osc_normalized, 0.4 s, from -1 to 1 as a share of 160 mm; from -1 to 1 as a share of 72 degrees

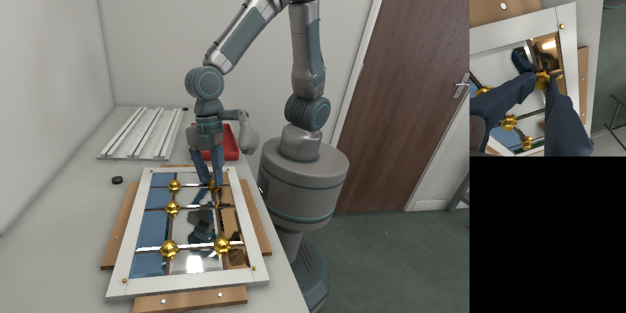R 379 273 38, -15 17 -97, -85 48 21, 22. Base. Camera 440 808 405, -17 -86 -48, -99 15 8

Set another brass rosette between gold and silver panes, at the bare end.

[0.052, 0.019, 0.005, -0.001, 0.003, -0.641, 0.70, 0.000, 0.000, 0.000]
